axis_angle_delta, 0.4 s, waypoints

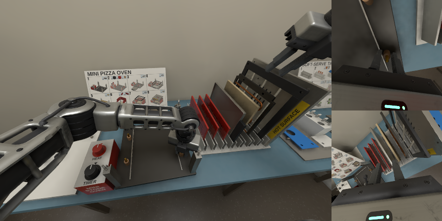R 396 -380 1219, 45 0 -89, -38 -91 -19, 30. L 345 -113 892, 0 -1 -100, -48 -88 1, 28. Base. Head -8 42. Camera 123 -12 1344, 74 -10 -67, -14 -99 0

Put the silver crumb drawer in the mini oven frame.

right position: 0.0 -0.1 0.1; rotation: -0.59 0.81 0.02 0.2
left position: 0.0 0.0 4.0; rotation: 0.04 0.09 1.00 0.7
head: 0.1 -0.2
